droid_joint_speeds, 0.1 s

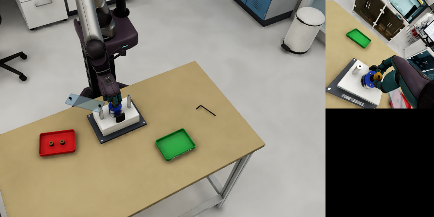R joints 53 18 38 114 8 17 -30, 512 -96 158, 0 0 -100, 100 7 0, 21, tips 16 27 124, 23 63 125, 6 64 126, -10 43 56, -22 42 51. Torso joints 671. Base. Camera 1347 -325 1255, -52 29 -80, 43 90 5

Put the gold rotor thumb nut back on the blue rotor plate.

[0.02, 0.02, 0.01, 0.01, 0.00, -0.03, -0.02, 0.94, 0.000, 0.000, 0.000, 0.000, 0.000, 0.000, 0.000, 0.000, 0.000, 0.000, 0.000, 0.000, 0.000, 0.000, 0.000, 0.000, 0.000, 0.000, 0.00]
